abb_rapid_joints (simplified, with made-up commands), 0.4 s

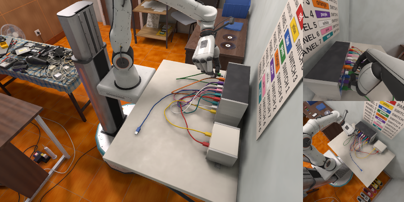R joints -26 4 115 -76 89 132, 570 26 119, 47 -13 -87, -21 -98 3, 0, tips 25 52 155, 27 81 157, 9 64 89, -14 61 79, -31 59 73. Torso joints 418. Base. Camera 557 -735 698, -29 62 -73, 93 37 -5
MoveAbsJ [-25.9,4.3,115.0,-75.7,89.1,131.6], v10, fine, tool0;
g_MoveTo 0.0;
Set_thumb [24.7,51.7,154.9];
Set_index [27.0,80.9,156.9];
Set_middle [9.2,63.6,88.8];
Set_ring [-14.2,60.5,79.5];
Set_little [-31.2,59.3,72.6];
Set_torso [418.3];
Set_base [0.0,0.0,0.0];

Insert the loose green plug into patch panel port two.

MoveAbsJ [-25.6,5.7,113.3,-76.0,90.5,130.5], v20, fine, tool0;
Set_thumb [26.4,65.0,148.5];
Set_index [28.6,68.0,150.0];
Set_middle [9.3,63.7,88.8];
Set_ring [-14.3,60.2,79.5];
Set_little [-30.7,59.2,72.6];
